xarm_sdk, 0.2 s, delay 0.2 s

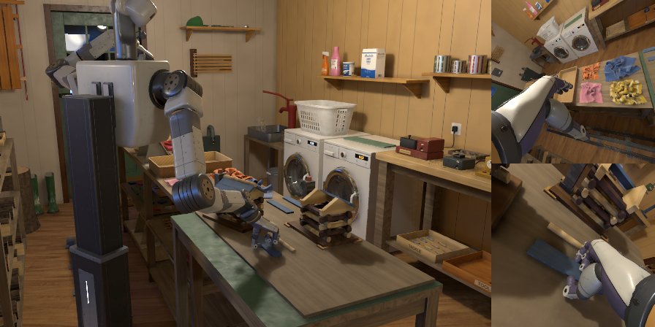R 328 -371 9, 0 0 -100, 85 -53 0, 19, tips 16 22 106, 17 69 107, 6 44 71, -10 40 63, -21 39 57. L 480 380 611, 0 0 -100, -100 0 0, 96, tips 15 12 123, 21 -106 124, 4 -106 125, -13 -107 122, -28 -104 102. Base. Camera -947 -1183 685, 79 56 -23, 58 -82 0
right.set_servo_cartesian([328.1, -370.8, 9.2, 180.0, -0.1, 57.7])
right.set_gripper_position(170)
right.move_thumb(16.4, 22.3, 106.2)
right.move_index(17.3, 69.2, 107.2)
right.move_middle(6.1, 43.8, 70.9)
right.move_ring(-9.8, 40.0, 62.7)
right.move_little(-20.7, 39.0, 56.6)
left.set_servo_cartesian([480.1, 379.7, 611.2, -180.0, -0.1, -89.9])
left.set_gripper_position(850)
left.move_thumb(15.1, 12.0, 123.1)
left.move_index(21.1, -105.6, 124.2)
left.move_middle(4.0, -106.2, 125.3)
left.move_ring(-12.6, -106.9, 121.5)
left.move_little(-28.2, -104.4, 102.2)
base.move(0.0, 0.0, 0.0)

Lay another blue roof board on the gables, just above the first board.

right.set_servo_cartesian([328.6, -371.3, 77.2, 179.9, -0.1, 57.7])
right.set_gripper_position(34)
right.move_thumb(17.4, 28.3, 105.1)
right.move_index(18.2, 62.0, 105.5)
right.move_middle(6.1, 43.8, 65.8)
right.move_ring(-9.7, 40.9, 57.9)
right.move_little(-20.5, 39.0, 52.8)
left.set_servo_cartesian([480.0, 379.7, 611.2, -180.0, -0.1, -89.9])
base.move(0.1, 0.1, 0.0)
